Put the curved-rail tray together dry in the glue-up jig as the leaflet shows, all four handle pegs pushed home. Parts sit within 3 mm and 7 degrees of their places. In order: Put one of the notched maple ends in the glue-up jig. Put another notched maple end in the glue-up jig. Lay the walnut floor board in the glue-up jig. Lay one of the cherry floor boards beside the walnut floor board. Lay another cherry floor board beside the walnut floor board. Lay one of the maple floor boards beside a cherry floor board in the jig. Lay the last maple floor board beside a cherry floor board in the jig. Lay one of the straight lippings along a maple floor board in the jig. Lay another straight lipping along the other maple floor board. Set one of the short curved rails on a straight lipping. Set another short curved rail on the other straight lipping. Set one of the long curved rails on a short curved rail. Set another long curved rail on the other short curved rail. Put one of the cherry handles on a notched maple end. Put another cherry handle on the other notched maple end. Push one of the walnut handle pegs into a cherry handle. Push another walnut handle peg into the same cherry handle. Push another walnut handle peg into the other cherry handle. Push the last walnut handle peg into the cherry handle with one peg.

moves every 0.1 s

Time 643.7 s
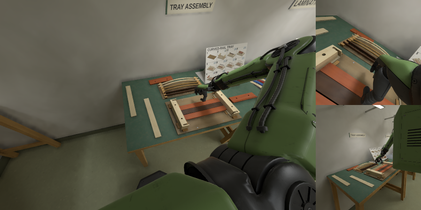C551 R572643381495599487469510595030t516516607i516578607m506544574r490540566e591538316 E477552

B494500555
B492500563
R499500500 B491499570
B490499574
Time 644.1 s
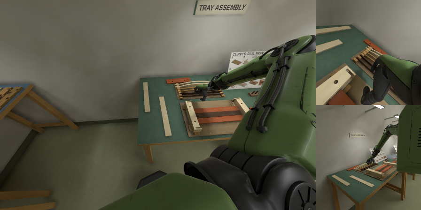C551 R572643381495599487469511595030t516516607i516578607m506544574r490540566e592538315 E477552

B490499575
R499500500 B491499573
R499500500 B492499568
B493500560
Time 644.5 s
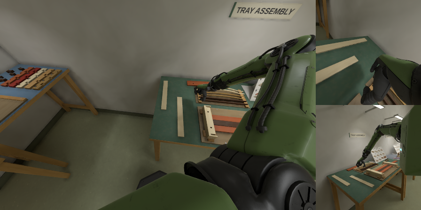C551 R571643381495599487469511595030t516516607i516578607m506544574r490540566e591537316 E477552

B494500550
R501500499 B495500538
B496500524
R502500499
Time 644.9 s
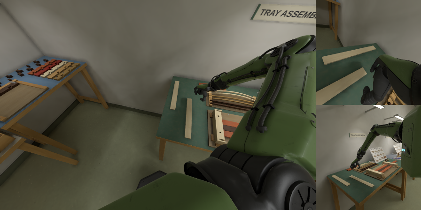C551 R572643381495599487469511595030t516516607i516578607m506544574r490540566e590537317 E477552

hold
hold
hold
hold
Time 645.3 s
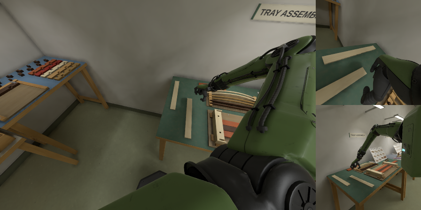C551 R572643381495599487469511595030t516516607i516578607m506544574r490540566e589538317 E477552

hold
R497499496501495500500i500501500
R494498491501490500500
R491498487502486500500
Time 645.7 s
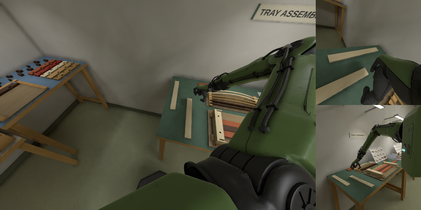C551 R570643378496599488460510591030t516516607i516579607m506544574r490540566e591538316 E477552

R490498486502484501500
R490498485502483501500
R490499485503482500500
R489500485503482500500
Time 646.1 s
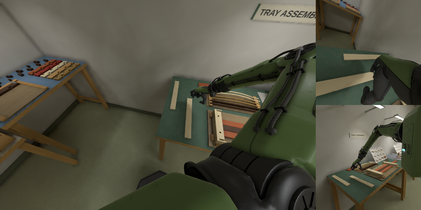C551 R566642372499600492438506578030t516516607i516579607m506544574r490540566e595538313 E477552

R489500485502483501500
R490500485502483501500
R490501485502483500500
R490502485502483500500
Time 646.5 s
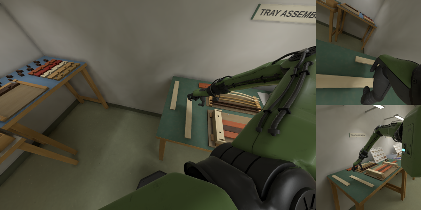C551 R562642367500600494422503562030t516516607i516579607m506544574r490540566e597539311 E477552

R491502484502483501500
R491501485502483501500
R490501485502483500500
R490502485502483500500
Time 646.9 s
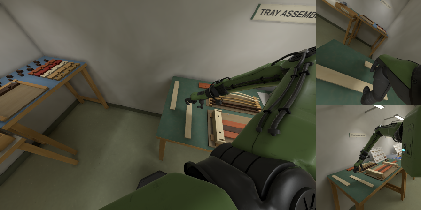C551 R558643360500600498409501540030t516516607i516579607m506544574r490540566e597539311 E477552

R490502485502484500500
R493501489501488500500
R496500493501492500500
hold
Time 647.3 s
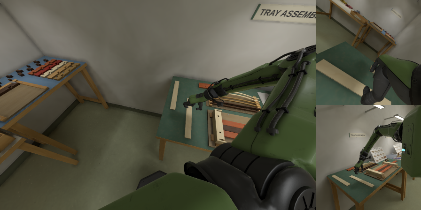C551 R555644356500600500403500523030t516516607i516579607m506544574r490540566e596539312 E477552

R499500499500499500500
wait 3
R500499500
R500502500
R500508500e501509500
